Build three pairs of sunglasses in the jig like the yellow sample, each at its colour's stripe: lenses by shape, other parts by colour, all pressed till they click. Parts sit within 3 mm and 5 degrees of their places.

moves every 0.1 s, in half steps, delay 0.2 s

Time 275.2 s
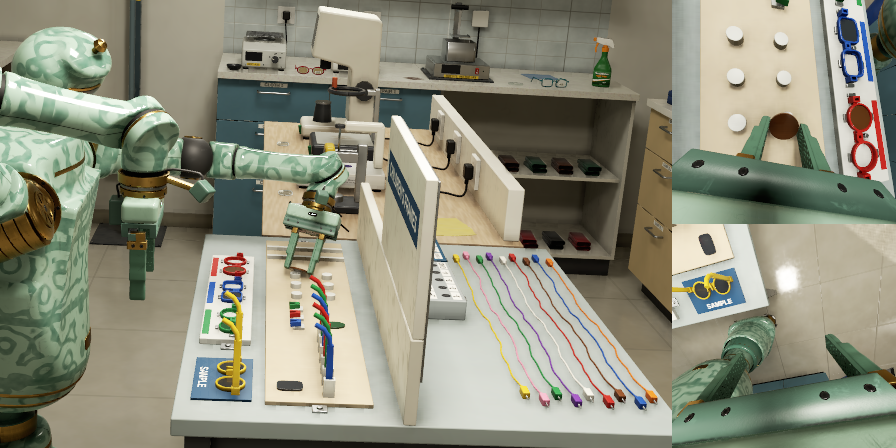C517 R441637622501600500507500400110e372570599 L492689797478586453403487522039e432639829

hold
L500500500500500500500
hold
hold
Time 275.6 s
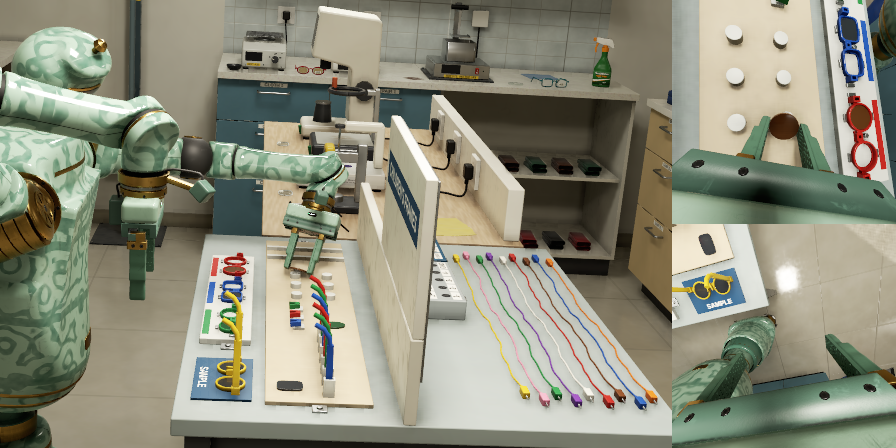C517 R441637622501600500507500400110e372570599 L492689797478586454403487521039e432639829

L501492504
L499484508502500500500
L485470510508496497500
L466464514517494495500
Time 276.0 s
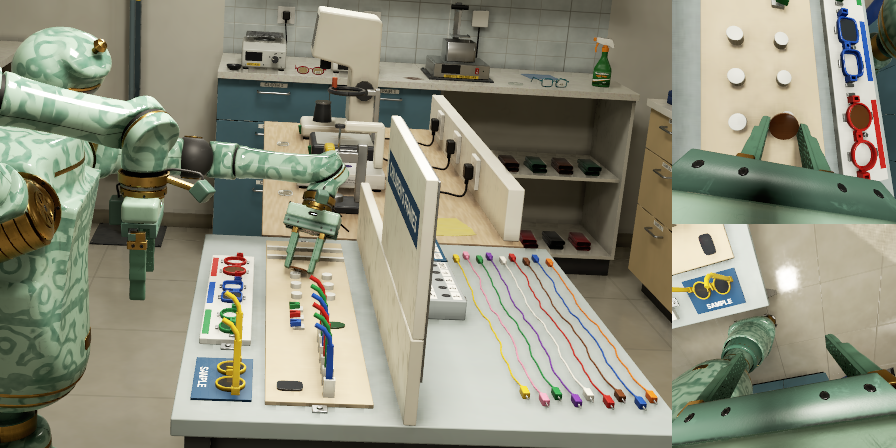C517 R441637622500600500507500400110e372570599 L492688798478586454403487522039e432639829

L443470521527490494500
L425484526531486493500
L415496528533484491500
L413502528535484488500
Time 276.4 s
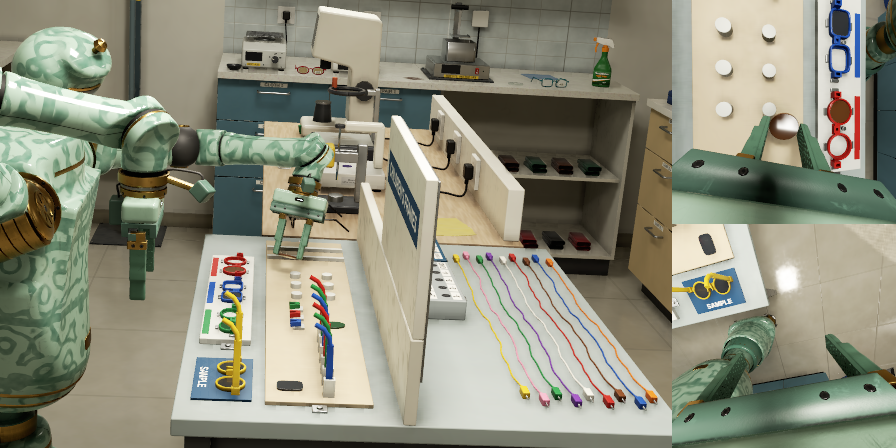C517 R441637622500600501507500400110e373570599 L482682802485594468401488512039e421634839

L415504528533484489500
L419506527531484489500
L435510522527486492500
L452514518521490493500
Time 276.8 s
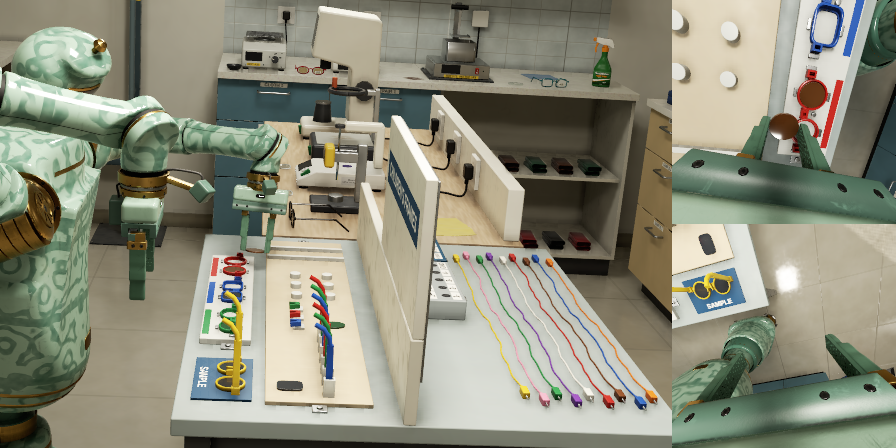C517 R441637622500600501507501400110e373570599 L465683807497599490400496499039e403631847

L475510510512494496500
hold
hold
hold
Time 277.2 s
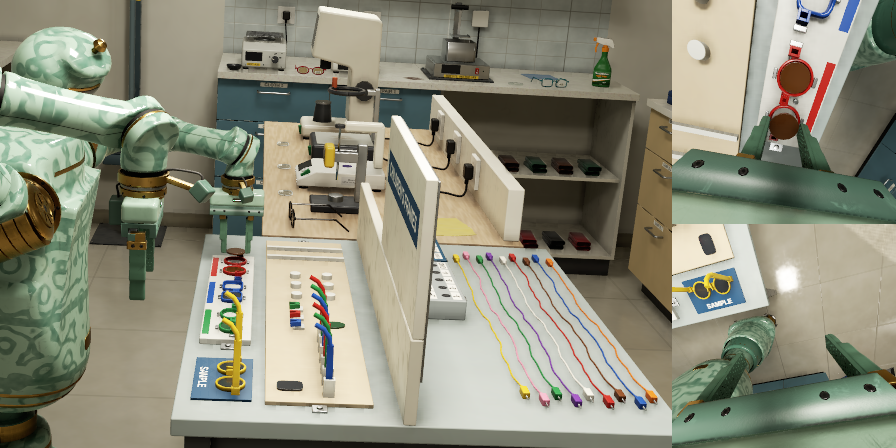C517 R441637622500600500507500400110e373570599 L459685810501600500400501494039e397630848

hold
hold
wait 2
L498512500500502502500
L498522500502502502500
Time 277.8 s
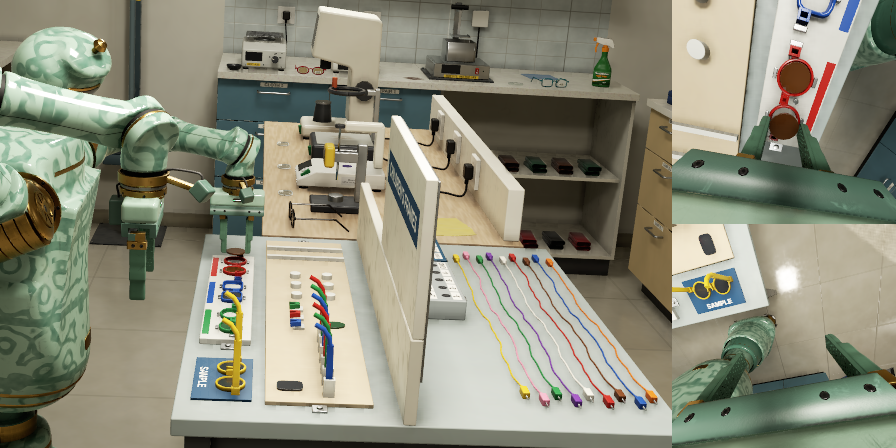C517 R441637622501600500507500400110e372570599 L459685810500600500400500494039e397630848

L500522500
L500516500
hold
L498504500
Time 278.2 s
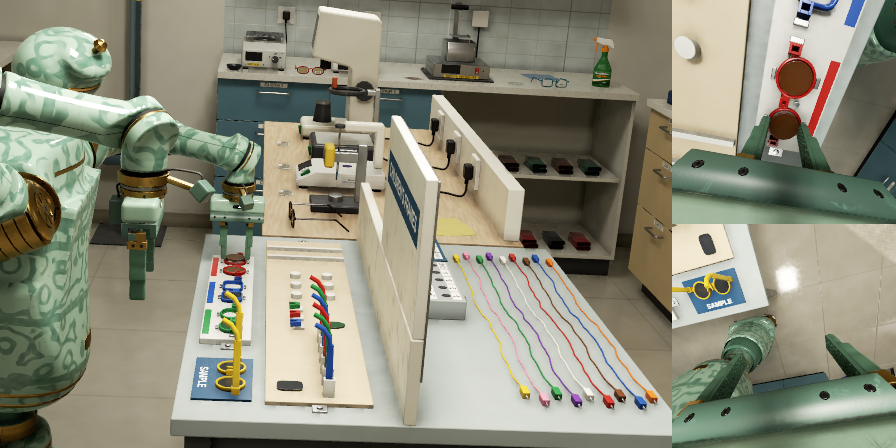C517 R441637622500600500507500400110e372570599 L459688810499600501400499495039e398631848

hold
hold
L498504500500502500505
hold
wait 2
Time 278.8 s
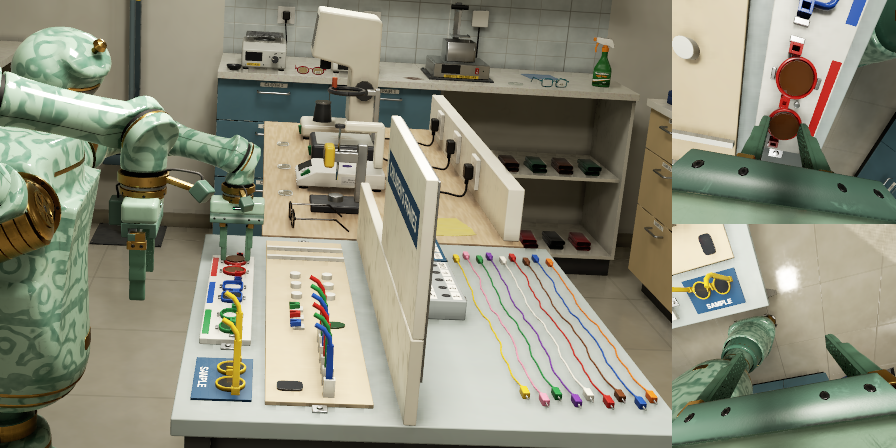C517 R441637622501600501507500400110e372570599 L459689810500600501400500495043e398631848

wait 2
L498496500
L498490498500500500460
L500490498500500500460
L500496500500500500460
hold
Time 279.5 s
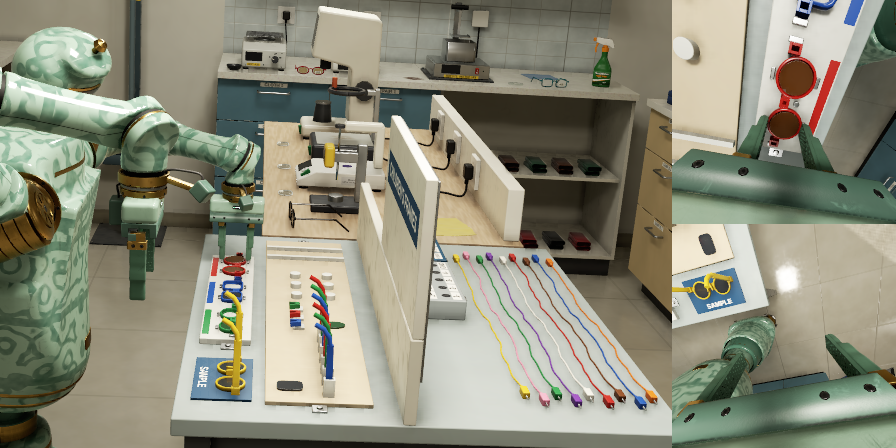C517 R441637622500600500507500400110e372570599 L459688809500600501400500495044e398631848

hold
hold
L500498500500500500483
hold
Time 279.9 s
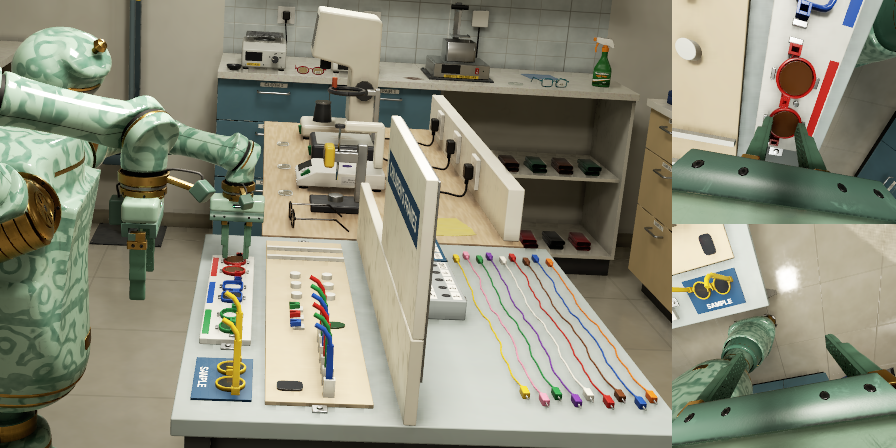C517 R441637622501600500507500400110e372570599 L459688810500600501400500495017e398631848

hold
hold
L498504498
L498510498
L500514500
